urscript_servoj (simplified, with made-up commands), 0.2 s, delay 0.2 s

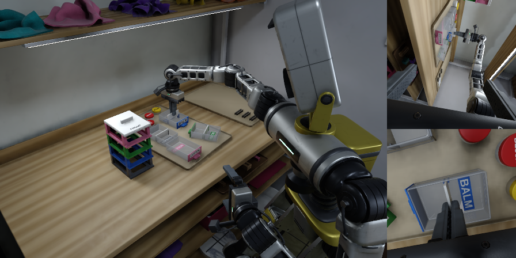R joints 104 91 -108 63 -88 86 -64, 309 -673 56, 1 0 -100, 59 -81 0, 3. L joints 3 20 -21 139 -99 69 -128, 265 -27 146, 0 -99 -17, 0 -17 99, 110. Torso joints 331. Base. Camera 521 558 738, -21 -82 -53, -97 24 1
right: servoj([1.8137, 1.5916, -1.8820, 1.1013, -1.5405, 1.5036, -1.1192])
right: rq_move(249)
left: servoj([0.0606, 0.3495, -0.3693, 2.4255, -1.7252, 1.2026, -2.2331])
left: rq_move(0)
set_torso([0.331])
set_base([0.000, 0.000, 0.0000])

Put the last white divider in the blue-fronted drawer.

right: servoj([1.7930, 1.5887, -1.8966, 1.0981, -1.5223, 1.4723, -1.1213])
right: rq_move(255)
set_base([0.000, 0.000, -0.0004])
